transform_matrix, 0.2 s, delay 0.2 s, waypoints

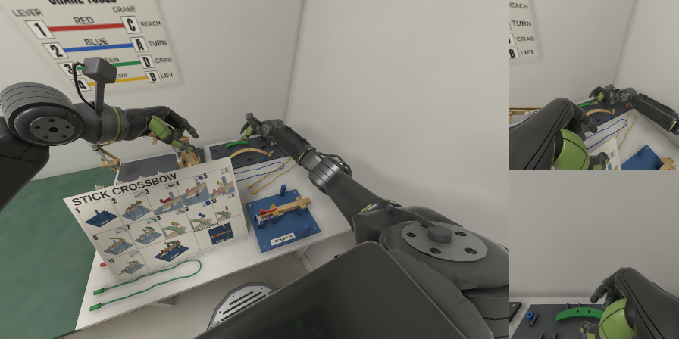R 741 -255 104, 34 54 -77, 91 -38 13, 18, tips 15 24 124, 15 69 126, 6 44 74, -10 40 66, -21 39 59. L 451 -26 364, -23 -62 -75, -94 34 1, 19, tips 15 -23 124, 15 -71 126, 6 -43 74, -10 -40 66, -21 -39 60. Base. Head -24 49. Camera 96 -33 626, 60 -27 -75, -41 -91 0
right matrix: 0.225 0.914 0.338 0.741 0.752 -0.383 0.536 -0.255 0.620 0.134 -0.773 0.104; gripper: 0.018; thumb: 0.015 0.024 0.124; index: 0.015 0.069 0.126; middle: 0.006 0.044 0.074; ring: -0.010 0.040 0.066; little: -0.021 0.039 0.059
left matrix: -0.249 -0.941 -0.231 0.451 -0.703 0.340 -0.625 -0.026 0.666 0.007 -0.746 0.364; gripper: 0.019; thumb: 0.015 -0.023 0.124; index: 0.015 -0.071 0.126; middle: 0.006 -0.043 0.074; ring: -0.010 -0.040 0.066; little: -0.021 -0.039 0.060
base: 0.000 0.000 0.000
head: -0.421 0.850

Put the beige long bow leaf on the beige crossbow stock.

right matrix: 0.232 0.921 0.313 0.713 0.752 -0.374 0.542 -0.322 0.617 0.110 -0.780 0.061; gripper: 0.017; index: 0.015 0.070 0.126; ring: -0.010 0.040 0.065; little: -0.021 0.039 0.060
left matrix: -0.247 -0.941 -0.231 0.450 -0.700 0.338 -0.629 -0.025 0.670 0.006 -0.742 0.364; thumb: 0.016 -0.023 0.124; middle: 0.006 -0.044 0.075; little: -0.022 -0.039 0.059
